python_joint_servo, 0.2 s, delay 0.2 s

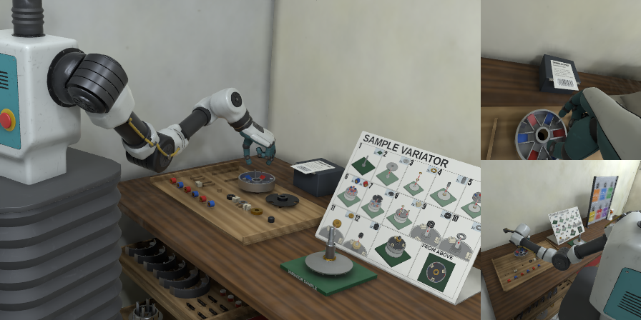R joints 44 -12 60 -35 -75 62, 664 -182 103, 16 13 -98, 62 -78 0, 26, tips 15 18 124, 15 76 125, 6 43 74, -10 40 66, -21 39 60. Torso joints 398. Base. Camera -986 -1196 761, 79 52 -32, 56 -83 4
arm.servo_j([0.763, -0.207, 1.049, -0.606, -1.307, 1.082])
arm.gripper.move(0.026)
arm.move_thumb(0.015, 0.018, 0.124)
arm.move_index(0.015, 0.076, 0.125)
arm.move_middle(0.006, 0.043, 0.074)
arm.move_ring(-0.010, 0.040, 0.066)
arm.move_little(-0.021, 0.039, 0.060)
torso.move(0.398)
base.move(0.000, 0.000, 0.000)

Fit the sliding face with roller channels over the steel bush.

arm.servo_j([0.763, -0.209, 0.971, -0.614, -1.235, 1.122])
